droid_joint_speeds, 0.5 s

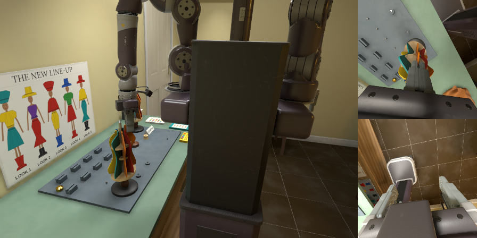R joints 21 -7 48 113 0 25 -21, 303 -279 350, 0 0 -100, 0 -100 0, 94. L joints 109 -1 54 123 -17 4 40, -11 378 286, -2 0 -100, -73 -68 2, 3. Torso joints 887. Base. Camera -712 -6 621, 90 24 -35, 26 -96 2

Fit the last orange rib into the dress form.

[0.00, 0.00, 0.00, 0.00, 0.00, 0.00, 0.00, 0.00, -0.01, -0.08, 0.25, -0.18, -0.04, -0.01, 0.15, 1.00, 0.000, 0.000, 0.000, 0.000]
